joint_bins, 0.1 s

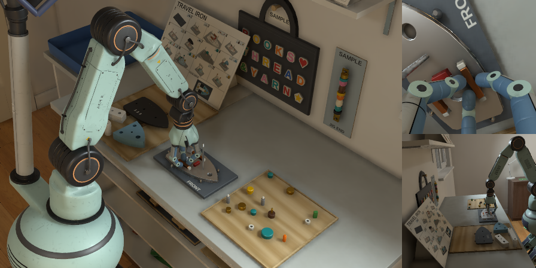R joints 4 11 131 0 28 -124, 332 -28 40, 1 -2 -100, -51 86 -2, 14, tips 0 -13 146, 16 9 147, -12 7 145. Torso joints 245. Base. Camera -560 -1107 1261, 52 58 -62, 75 -66 0

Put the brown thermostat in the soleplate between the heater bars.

128 128 128 128 128 128 24 128 128 128 128 128 128 128 128 128 128 128 128 128
